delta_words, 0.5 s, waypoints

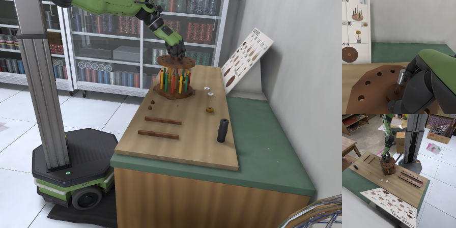R 41 252 983, 22 92 31, 81 0 -59, 17, tips 16 25 124, 16 70 125, 6 45 63, -11 43 55. Base. Camera 1169, 3 48 88, 100 -7 0

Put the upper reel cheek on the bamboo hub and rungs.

R left 1 down 33 ccw 4 close 15t501521494i502479494m500500500r500500500 B500500500
